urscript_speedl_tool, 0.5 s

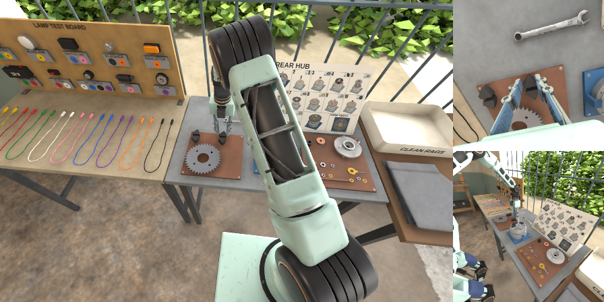R -17 670 582, -1 100 0, 100 1 -9, 34. Base. Camera 710, 0 82 57, 100 0 0

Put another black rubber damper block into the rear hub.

speedl(in_tool([-0.001, 0.003, -0.050, 0.00, 0.00, 0.05]), a=5)
rq_move(197)
set_base([0.000, 0.000, 0.000])
